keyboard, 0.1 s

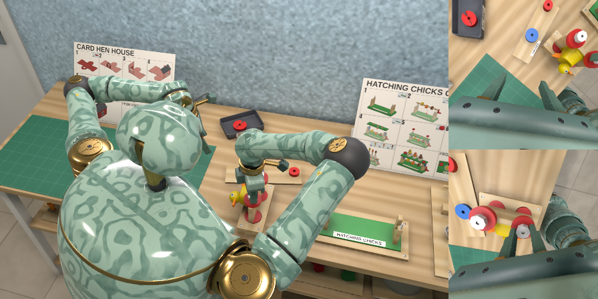R 29 994 769, 0 100 1, 16 1 -99, 27. L -111 942 945, 31 95 6, 21 0 -98, 68. Base. Camera 1913, -4 72 69, 100 5 0

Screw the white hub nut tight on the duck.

R> x27
